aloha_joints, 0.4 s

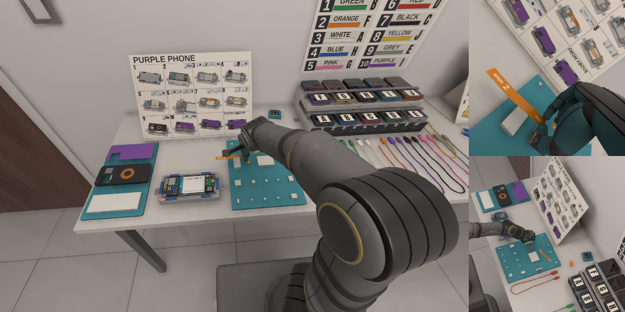R joints -61 0 -49 121 -16 24 21, 475 80 48, -1 -4 -100, 100 6 -1, 2, tips 14 27 90, 15 47 92, 6 37 59. Torso joints 385. Base. Head -5 48. Camera 18 152 556, 67 -6 -74, -9 -100 0
[-1.061, 0.003, -0.851, 2.109, -0.288, 0.417, 0.367, 0.03, 0.014, 0.027, 0.090, 0.015, 0.047, 0.092, 0.006, 0.037, 0.059, 0.385, 0.000, 0.000, 0.000, -0.086, 0.838]

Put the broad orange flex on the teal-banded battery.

[-1.190, -0.055, -0.593, 2.180, -0.730, 0.580, 1.046, 0.00, 0.014, 0.028, 0.090, 0.015, 0.045, 0.091, 0.005, 0.037, 0.059, 0.385, 0.000, 0.000, 0.000, -0.088, 0.837]
